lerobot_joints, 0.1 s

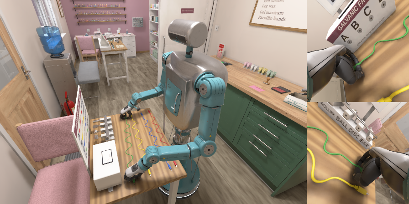R joints -4 19 -13 106 -1 -61 28, 408 -257 815, 0 -2 -100, 99 -13 0, 0, tips 18 37 105, 19 57 106, 7 44 66. L joints 7 19 -10 94 13 -57 9, 466 275 815, 1 1 -100, -100 6 0, 0, tips 18 -37 104, 19 -57 107, 6 -44 66. Torso joints 405. Base. Camera 518 741 1640, -28 -79 -55, -94 33 0
{"right_j1.pos": -3.7, "right_j2.pos": 18.9, "right_j3.pos": -13.4, "right_j4.pos": 106.5, "right_j5.pos": -1.3, "right_j6.pos": -61.5, "right_j7.pos": 28.4, "right_grip.pos": 0, "right_thumb_x.pos": 17.8, "right_thumb_y.pos": 37.3, "right_thumb_z.pos": 104.8, "right_index_x.pos": 18.9, "right_index_y.pos": 57.2, "right_index_z.pos": 106.3, "right_middle_x.pos": 6.5, "right_middle_y.pos": 43.6, "right_middle_z.pos": 66.2, "left_j1.pos": 6.5, "left_j2.pos": 19.3, "left_j3.pos": -9.9, "left_j4.pos": 93.9, "left_j5.pos": 13.4, "left_j6.pos": -56.6, "left_j7.pos": 8.7, "left_grip.pos": 0, "left_thumb_x.pos": 18.2, "left_thumb_y.pos": -37.4, "left_thumb_z.pos": 104.5, "left_index_x.pos": 19.3, "left_index_y.pos": -57.2, "left_index_z.pos": 106.5, "left_middle_x.pos": 6.3, "left_middle_y.pos": -43.5, "left_middle_z.pos": 65.7, "t1.pos": 404.6, "forward.pos": 0.0, "left.pos": 0.0, "turn_left.pos": 0.0}

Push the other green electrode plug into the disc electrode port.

{"right_j1.pos": -3.1, "right_j2.pos": 21.0, "right_j3.pos": -14.3, "right_j4.pos": 107.3, "right_j5.pos": 2.5, "right_j6.pos": -61.7, "right_j7.pos": 25.5, "right_grip.pos": 0, "right_thumb_x.pos": 19.8, "right_thumb_y.pos": 52.2, "right_thumb_z.pos": 96.2, "right_index_x.pos": 21.7, "right_index_y.pos": 41.5, "right_index_z.pos": 97.5, "right_middle_x.pos": 6.5, "right_middle_y.pos": 43.5, "right_middle_z.pos": 64.6, "left_j1.pos": 6.9, "left_j2.pos": 20.7, "left_j3.pos": -11.1, "left_j4.pos": 95.3, "left_j5.pos": 16.5, "left_j6.pos": -57.8, "left_j7.pos": 6.4, "left_grip.pos": 0, "left_thumb_x.pos": 20.2, "left_thumb_y.pos": -52.9, "left_thumb_z.pos": 95.4, "left_index_x.pos": 21.7, "left_index_y.pos": -41.3, "left_index_z.pos": 97.0, "left_middle_x.pos": 6.3, "left_middle_y.pos": -43.5, "left_middle_z.pos": 64.2, "t1.pos": 404.4, "forward.pos": -0.2, "left.pos": 0.0, "turn_left.pos": 0.0}
